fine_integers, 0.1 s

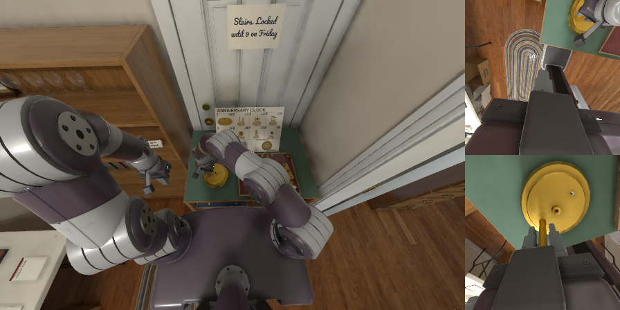R 422 116 81, 0 1 -100, -26 -96 -1, 27. L 275 244 324, 1 0 -100, 1 -100 0, 0. Base. Camera 17 -25 900, 54 -1 -84, -3 -100 -1
42239,11638,8074,-31081,4147,-49,2680,27458,24353,32374,-31411,-136,-193,0,0,0,0

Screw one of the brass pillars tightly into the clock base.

42219,11677,8097,-31287,-2956,-36,2680,27456,24361,32372,-31411,-137,-193,0,10,3,0
